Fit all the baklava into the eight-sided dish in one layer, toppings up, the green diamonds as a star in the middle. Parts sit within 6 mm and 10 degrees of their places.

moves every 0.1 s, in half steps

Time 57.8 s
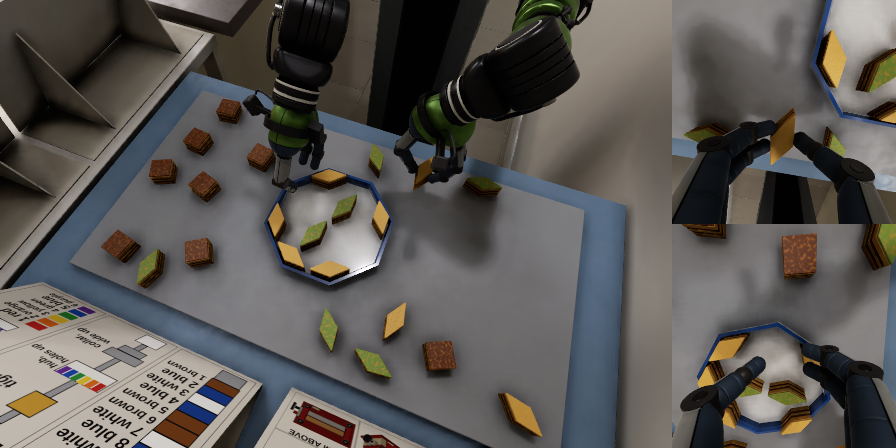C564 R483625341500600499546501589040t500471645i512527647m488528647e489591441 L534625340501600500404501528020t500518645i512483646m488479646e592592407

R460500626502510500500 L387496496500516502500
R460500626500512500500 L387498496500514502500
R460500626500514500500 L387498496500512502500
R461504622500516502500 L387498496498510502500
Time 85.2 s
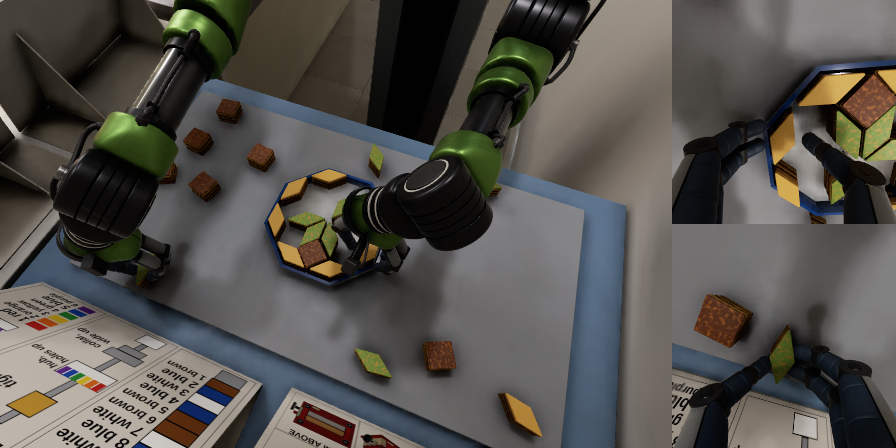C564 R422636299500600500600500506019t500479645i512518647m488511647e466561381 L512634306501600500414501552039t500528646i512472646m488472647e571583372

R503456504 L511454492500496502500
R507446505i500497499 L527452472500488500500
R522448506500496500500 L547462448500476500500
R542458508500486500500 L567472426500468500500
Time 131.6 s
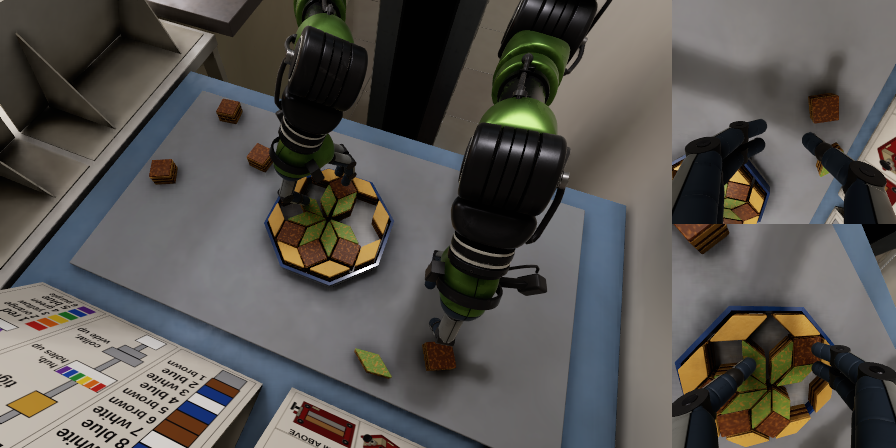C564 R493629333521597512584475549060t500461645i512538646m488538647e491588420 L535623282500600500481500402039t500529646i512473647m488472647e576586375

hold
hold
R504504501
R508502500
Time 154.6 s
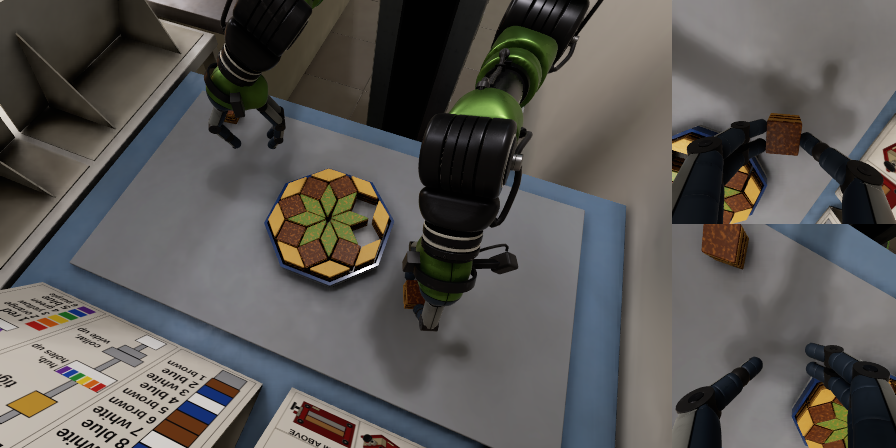C564 R460625359500600500599500512047t500468645i512531646m488531646e488592444 L528624289500600499493499400033t500525645i512474647m488474646e574587379

R428500622500542500500 L449500626502524500500
R429504618500542502500 L449498626502526500500
R434512609500542502500 L451500626502526500500
R446518590502538502500 L454502621502526500500
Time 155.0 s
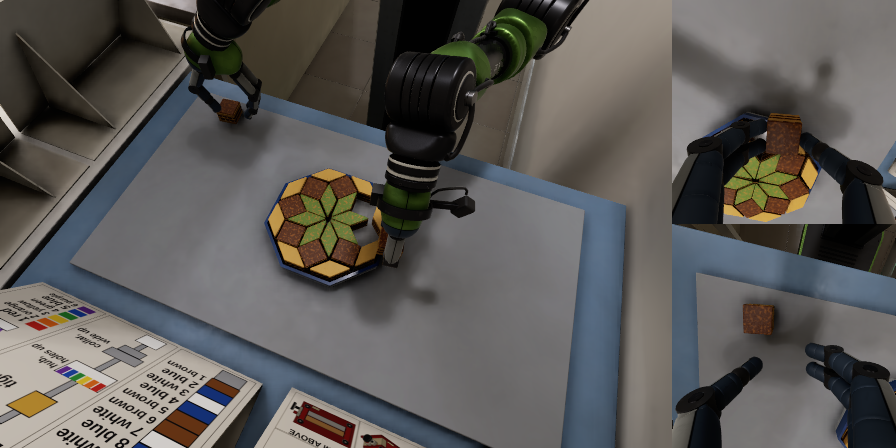C564 R448626378500600499599500488047t500468645i512531646m488531646e492591456 L519624310500600499478499402033t500525645i512474647m488474646e578590390

R461524569502530502500 L457504612502526500500
R476518543502518502500 L463508593500522502500
L473510571500518502500
L484506542
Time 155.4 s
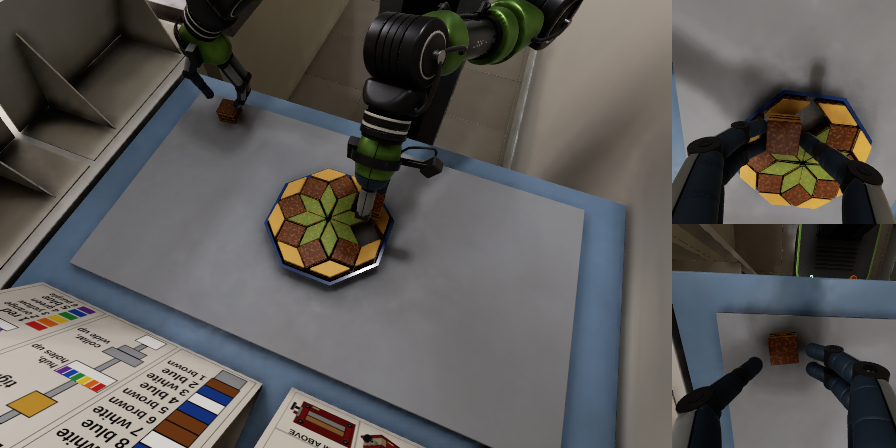C564 R443629387500600500597500476047t500468645i512531646m488531646e495591460 L513625325500600499467499406033t500525645i512474647m488474646e582591397

hold
hold
L501500504
hold
hold
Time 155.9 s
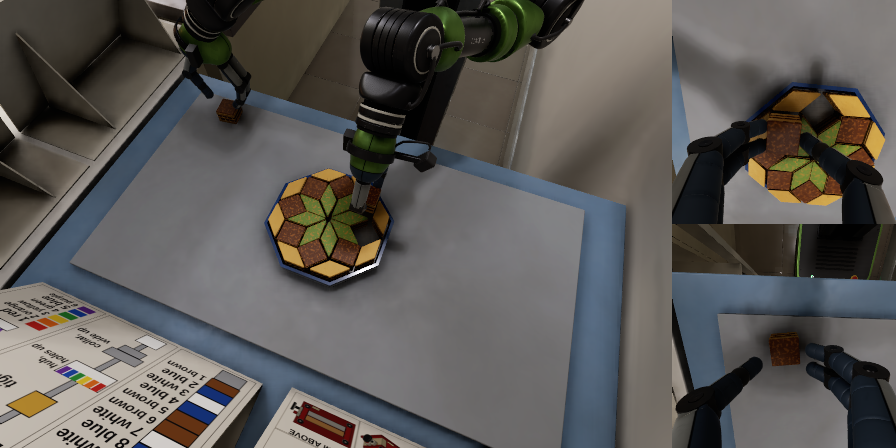C564 R443629387500600500597500475047t500468645i512531646m488531646e495591460 L511626329500600500464500407033t500525645i512474647m488474646e583591398

hold
Lt500499500i500503499m500502500
hold
R502500500 L504500499
hold
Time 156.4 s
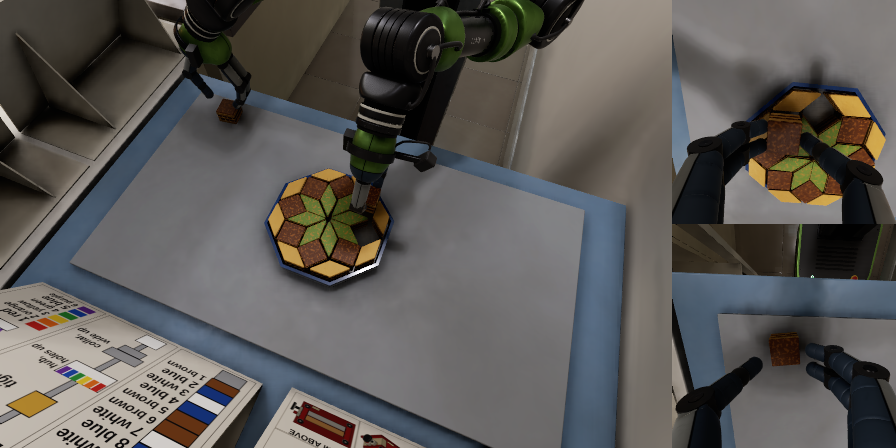C564 R443629387500600500597500475047t500468645i512531646m488531646e495591460 L512626329500600500464500407033t500525645i512475647m488475646e583591398

hold
hold
R502518502500502500500 L500502502
R502534500 L498506500
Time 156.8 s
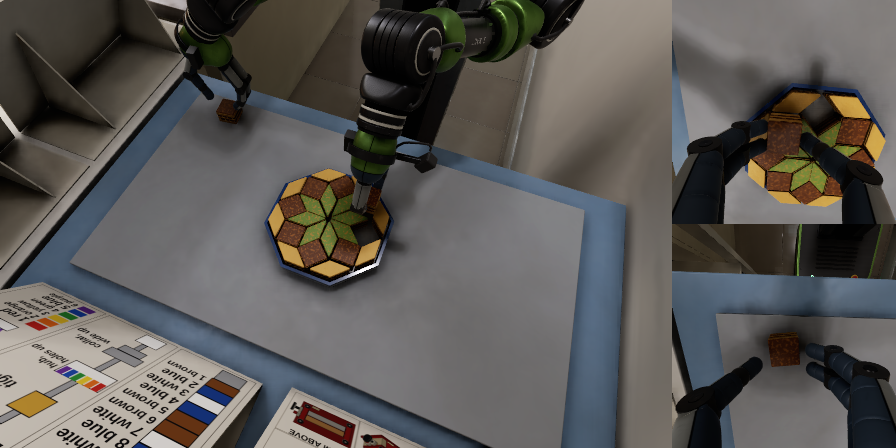C564 R443631387500600500597500475047t500468645i512531646m488531646e495591460 L512626329500600500464500407033t500525645i512475647m488475646e583591398

R504540499 L498512500
R502534502 L498518500
R502520502 L500524502
R502510502498500500500 L502524502
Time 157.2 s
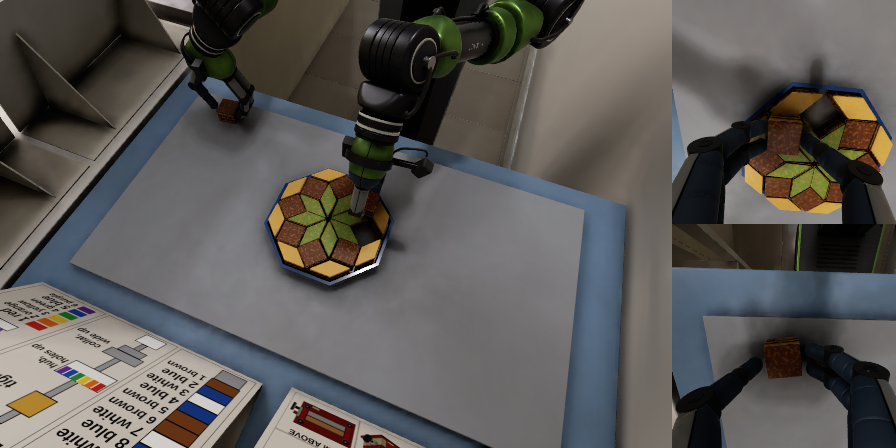C564 R443636387500600500597500474047t500468645i512531646m488531646e495591461 L511629328500600500464500407033t500525645i512475647m488475646e583591398

R502502502 L503516504
hold
hold
hold
Rt500504500i500497500m500496500 Lm500501500
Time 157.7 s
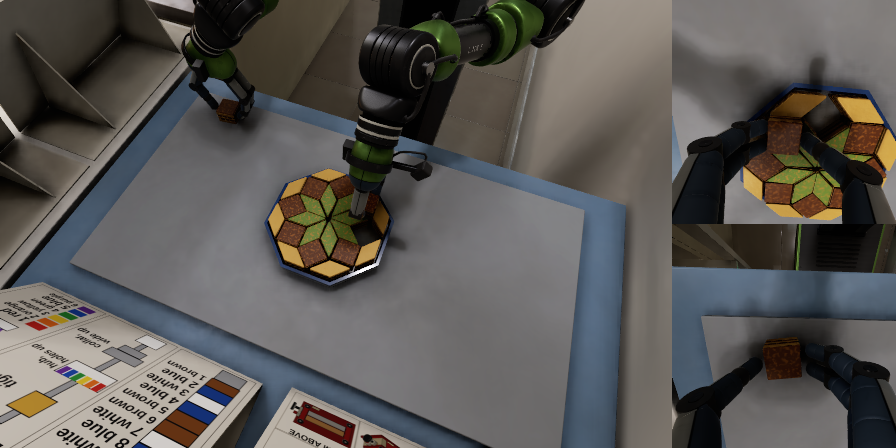C564 R443636387500600500597500474047t500468645i512531646m488531646e495590461 L511631329500600500464500407033t500525645i512475647m488475646e584591399

Ri500496500 Lt500499500i500501500
Rt500504500m500495500 Lt500501500i500499500m500499500
Rt500504500i500496500m500496500 Lt500502500i500498500m500498500
Rt500504500i500496500m500496500 Lt500504500i500496500m500496500
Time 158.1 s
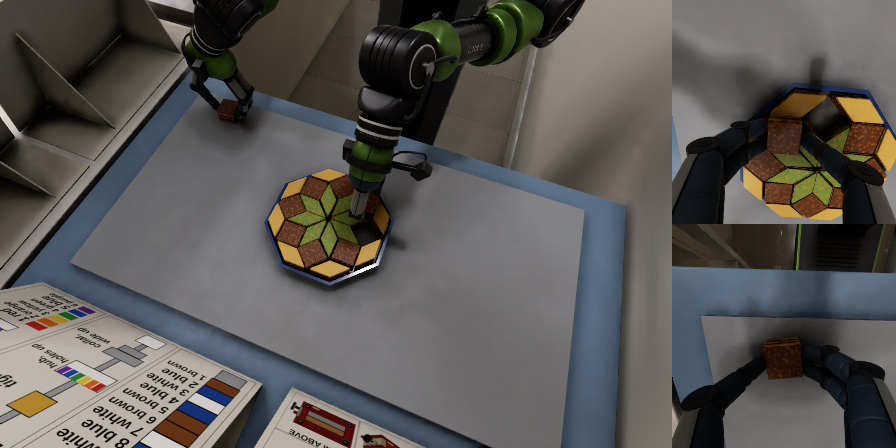C564 R443636387500600500597500474037t500473645i512527646m488526646e495590461 L511631329500600500464500407036t500527646i512474647m488474646e584591399

Rt500504500i500496500m500496500 Lt500505500i500495500m500495500
Rt500500501i500501500m500500501 Lt500506500i500495500
Rt500502500i500499500m500498500 Lt500504500m500497500
Rt500502499
Rt500504499i500497500m500497499
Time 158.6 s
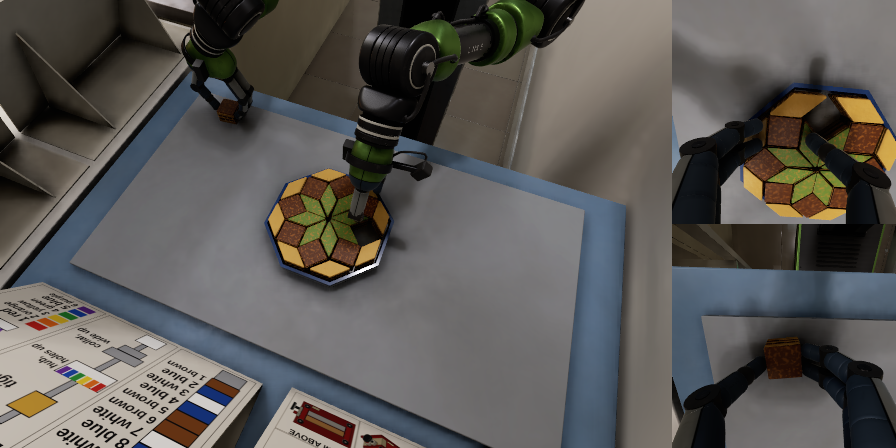C564 R443636387500600500597500474036t500473646i512526646m488526647e495590461 L511631329500600500464500407046t500532646i512469647m488469646e584591399

R500496502 Lm500499500
R500482502m500497499 L500486500
R502466502 L506474501
R504452499 L527468505500502500500
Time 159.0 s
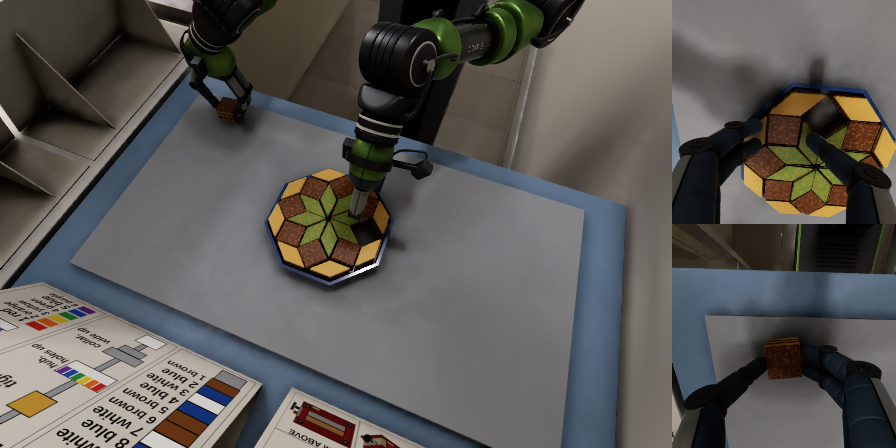C564 R443634387500600500597500474035t500474645i512526647m488525647e495591461 L511629328500600500464500407047t500533646i512469647m488469646e583591399

R509446494 L559470511
R522452479500492500500 L593480516
R541462461500482500500 L620486519500498500500
R563474437500472500500 L635490522500494500500
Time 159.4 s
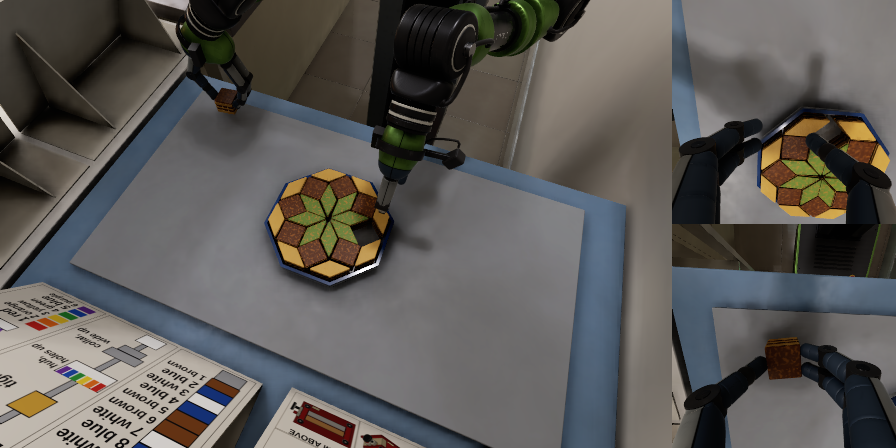C564 R446626384500600500598500478034t500474645i512525647m488525647e493591459 L524626330500600500463500407047t500533646i512469647m488469646e591592405

R580482419500466500500 L639490522500492500500
R590490409502464500500 L634488520500490498500
R594494406500462498500 L624488520500490498500
R594498406500464498500 L603488518500492498500
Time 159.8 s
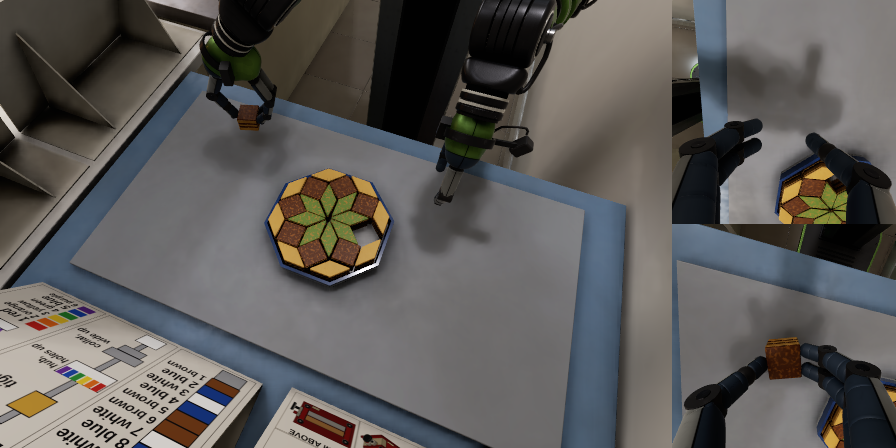C564 R460624370499600500600501498034t500474645i512525647m488525646e489592451 L547624334499600500468500405047t500533646i512469647m488469646e601590419

R594498406500466498500 L578490515
R594498406500470498500 L547494511
R593498404500472498500 L524496506500498500500
R593500404498474498500
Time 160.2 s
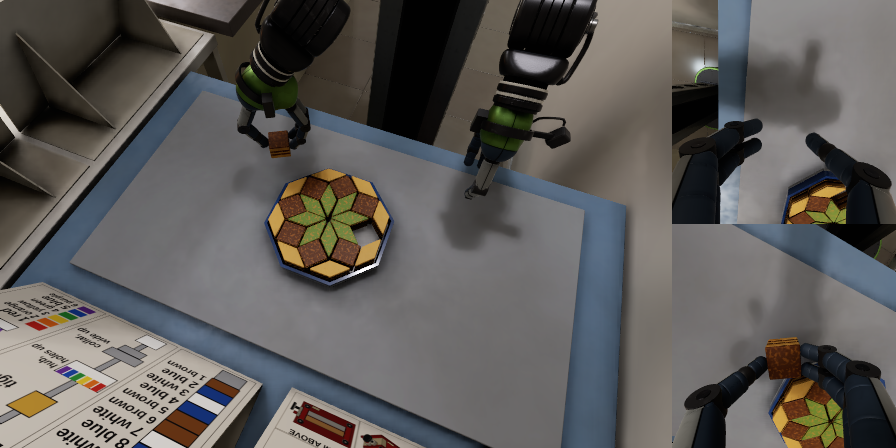C564 R475624354499600501599501516034t500475645i512525647m488525646e489591439 L557623335500600500470500405047t500533646i512469647m488469646e602589426

R593500404498476498500
R594498406498478498500
R594498406500480498500
R594498406500482498500
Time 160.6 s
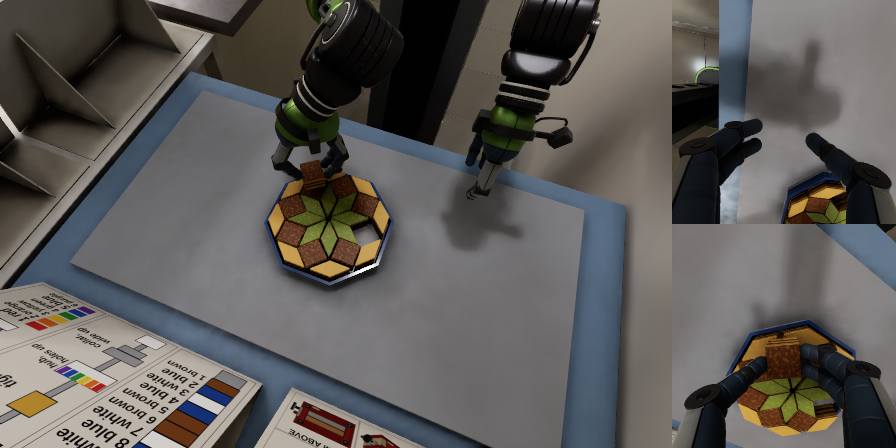C564 R491624337499600500596500529034t500475645i512525647m488525646e493589425 L557623335500600500471500404047t500533646i512469647m488469646e602589426

R592498407500484498500
R589500411498488500500
R581502417498490500500
R568504432498492500500
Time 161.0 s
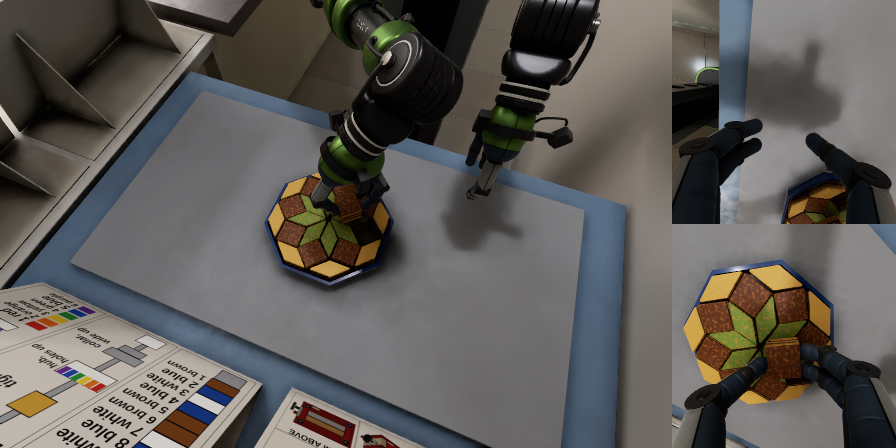C564 R506625322499600501593501537034t500475645i512525647m488525646e499583410 L557623335500600500471500404047t500533646i512469647m488469646e602589426

R553506449498494498500
R531504471
R514502487
hold
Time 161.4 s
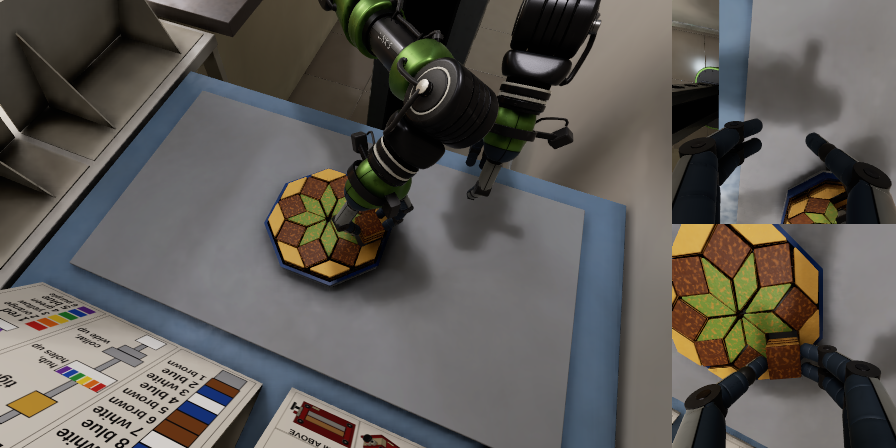C564 R513626315500600500592500539034t500475645i512525647m488525646e503580403 L557623335500600500471500404047t500533646i512469647m488469646e602589426

hold
hold
hold
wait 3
R497498505 L496498503
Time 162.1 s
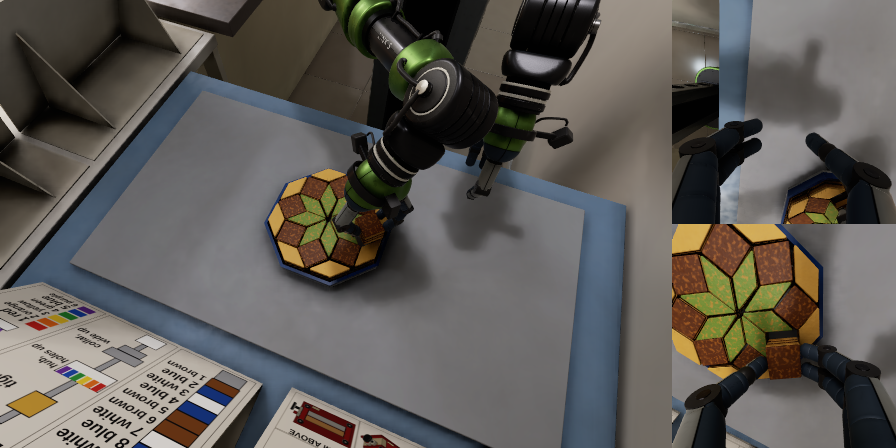C564 R512626314500600500592500539034t500475645i512525647m488525646e503580403 L557623335500600500471500404047t500533646i512469647m488469646e602589426

hold
hold
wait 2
R499502504
R497506507500498500500
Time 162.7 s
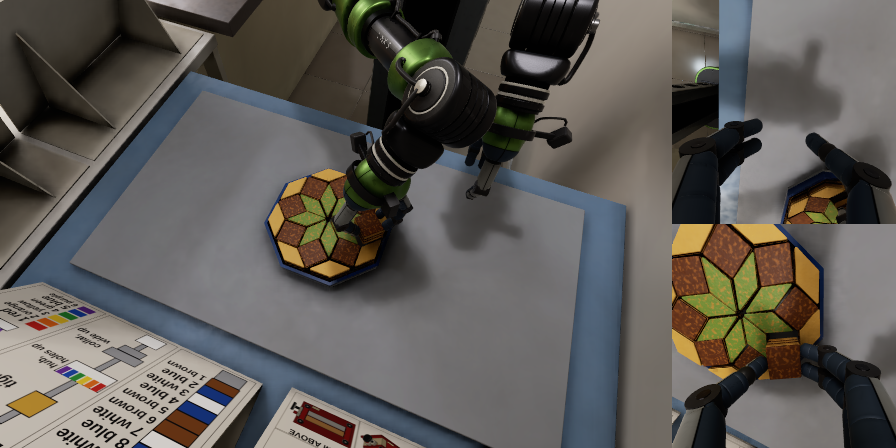C564 R512626315500600500592500539034t500475645i512525647m488525646e503580404 L557623335500600500471500404047t500533646i512469647m488469646e602589426

R497514507
R499520504
R498524502
R500522502
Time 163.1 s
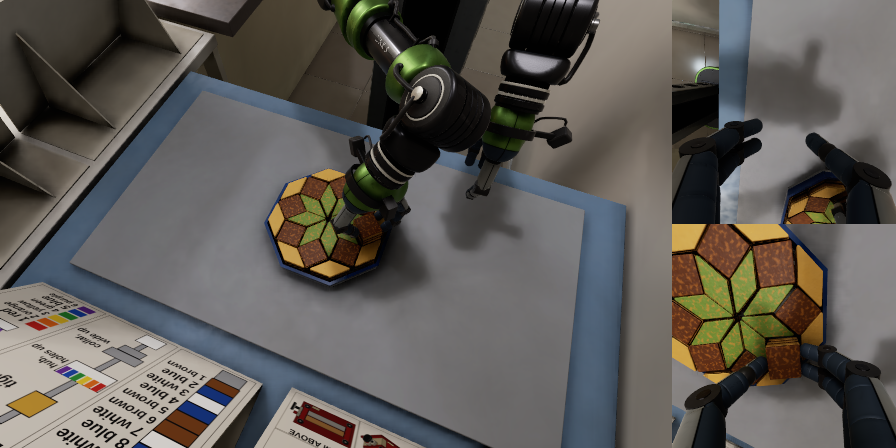C564 R512629315500600500592500540033t500475645i512525647m488525646e502580404 L557623335500600500471500404047t500533646i512469647m488469646e602589426

R498516502
hold
hold
hold
Rm500498500
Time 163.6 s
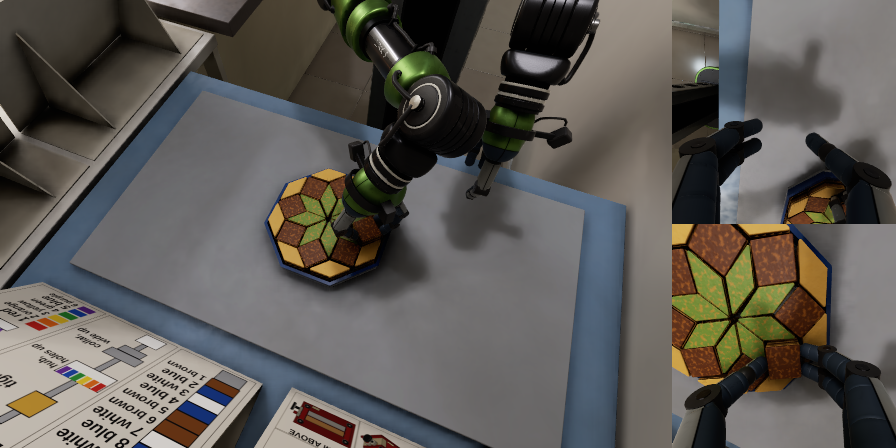C564 R512631315500600500592500540033t500475645i512525647m488525646e502581405 L557623335500600500471500404047t500533646i512469647m488469646e602589426

Rt500501500i500499500m500499500
Rt500499500i500501500m500501500
Rt500498500i500503500m500502500
Rt500496500i500504500m500504500
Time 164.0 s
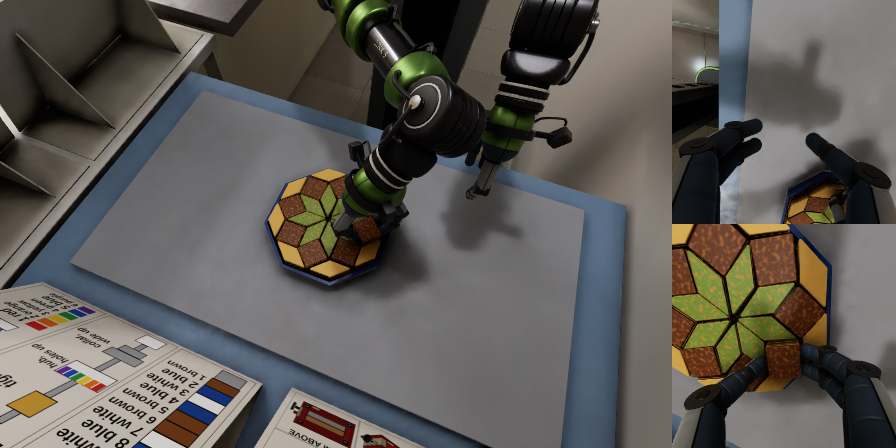C564 R512631315500600500592500540035t500474646i512526647m488526647e502581405 L557623335500600500471500404047t500533646i512469647m488469646e602589426

Rt500495500i500505500m500505500
Rt500495500i500504500
Rt500496500i500503500m500503500
hold
hold
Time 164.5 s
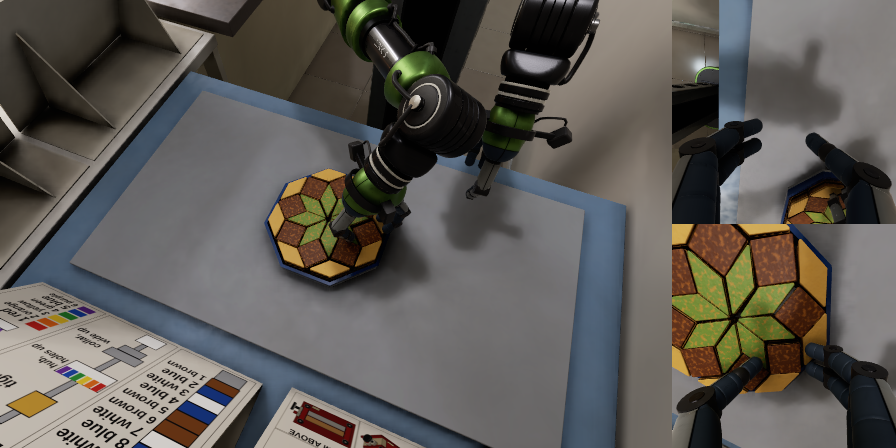C564 R512631315500600500592500540047t500468646i512531647m488531647e502581405 L557623335500600500471500404047t500533646i512469647m488469646e602589426

R500496502
R500484502
R497472505500502500500
R477468519500504500500
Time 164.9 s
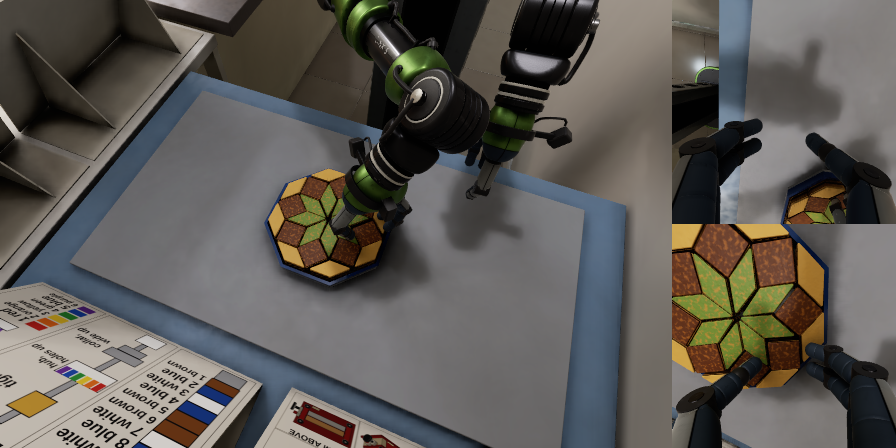C564 R512629315500600500592500540047t500467646i512531647m488531647e502580405 L557623335500600500471500404047t500533646i512469647m488469646e602589426

R454472536500510500500
R425478555500514500500
R404484570500520500500
R391486578500524500500
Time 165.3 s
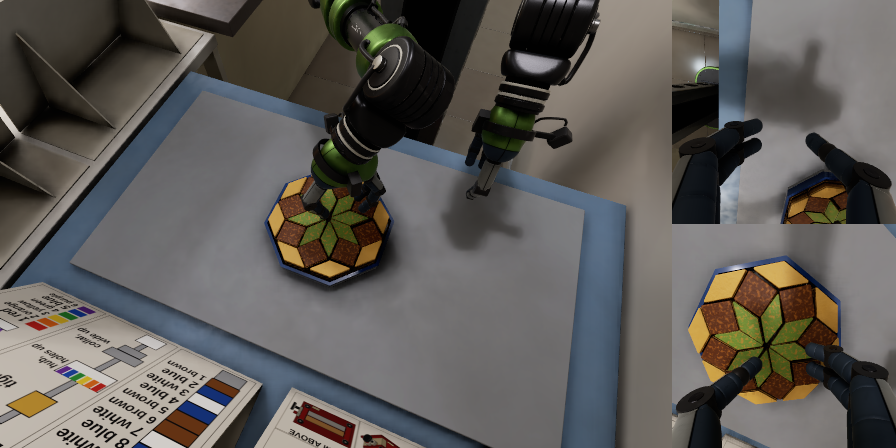C564 R499625324500600500595500532047t500467646i512531647m488531647e498584411 L557623335499600500471500404047t500533646i512469647m488469646e602589426

R388484581500526500500
R386482584500528500500
R388480581502530502500
R388480583502532502500
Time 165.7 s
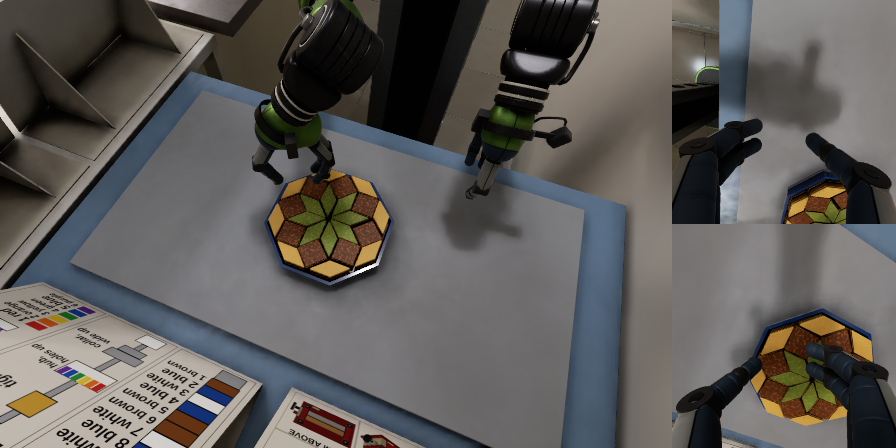C564 R480622337500600499599500516047t500467646i512531647m488531647e491588422 L557623335500600500471500404047t500533646i512469647m488469646e602589426

R388480581502532502500
R388480583500534500500
R388480581500534500500
R393480578500536502500
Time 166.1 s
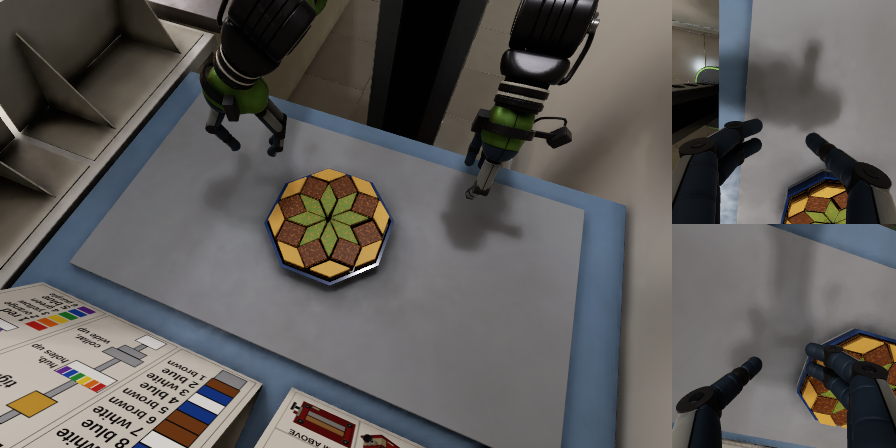C564 R461619351501600499600499496047t500467646i512531647m488531647e488590431 L557623335500600500471500404047t500533646i512469647m488469646e602589426

R400480573502534502500
R418484561502530502500
R438488547500522502500
R463492528500514502500
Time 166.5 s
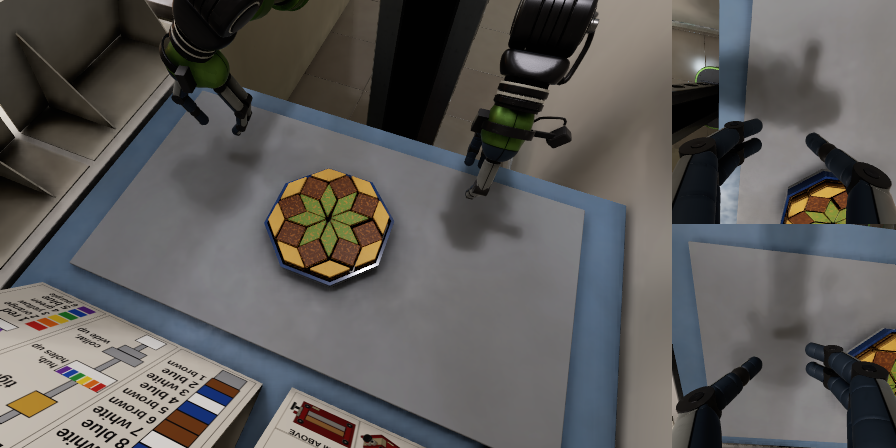C564 R448616360500600500598499480047t500467646i512531647m488531647e486591435 L557623335500600500471500404047t500533646i512469647m488469646e602589426

hold
hold
hold
R500500502
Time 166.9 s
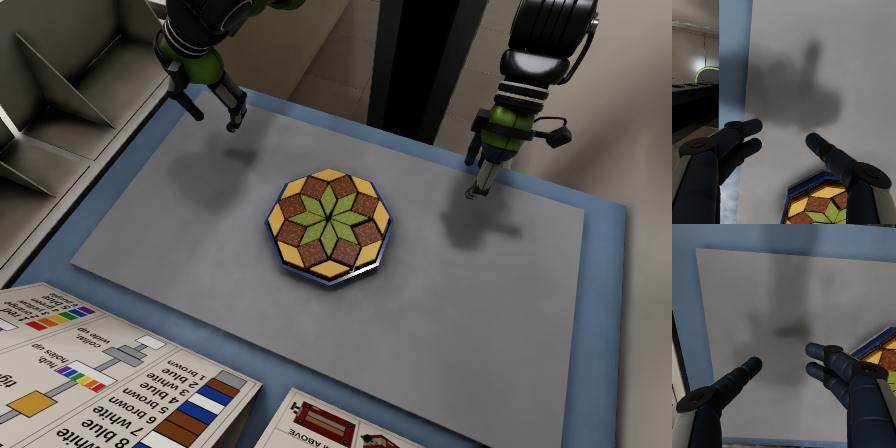C564 R447616361500600500598500478047t500467646i512531647m488531647e485591435 L557623335500600500471500404047t500533646i512469647m488469646e602589426

hold
hold
hold
hold
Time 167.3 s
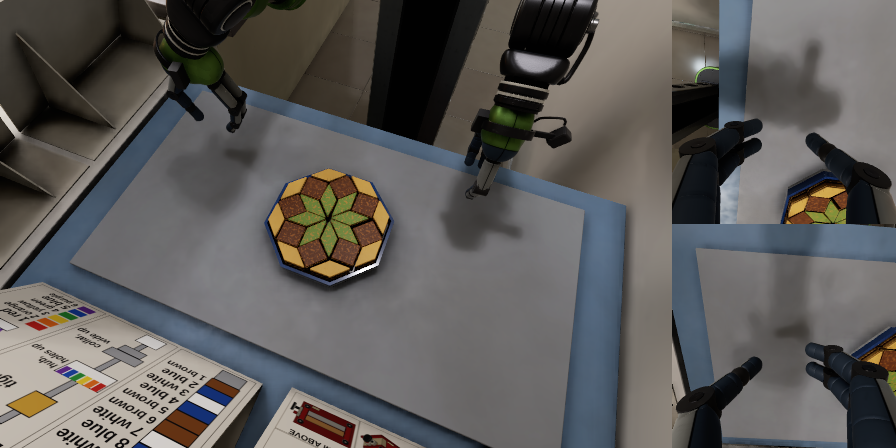C564 R447616361500600500598500478047t500467646i512531647m488531647e485591435 L557623335500600500471500404047t500533646i512469647m488469646e602589426

R502500502
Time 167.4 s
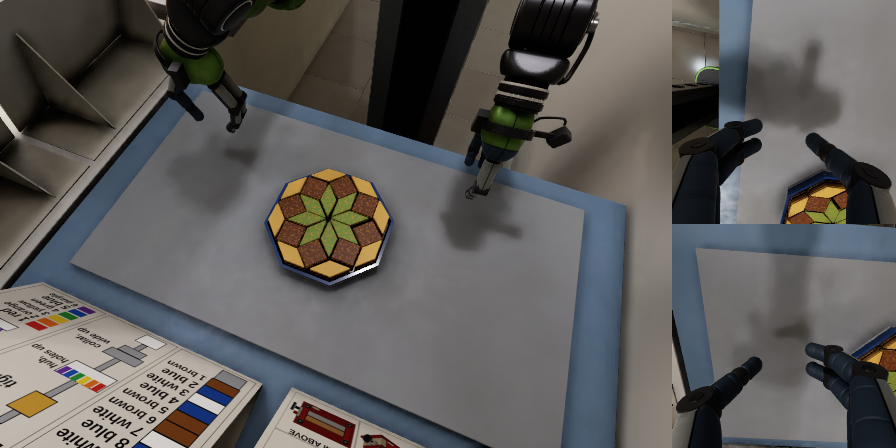C564 R447616361500600500598500478047t500467646i512531647m488531647e485591435 L557623335500600500471500404047t500533646i512469647m488469646e602589426

hold
hold
hold
hold
R500498502
done
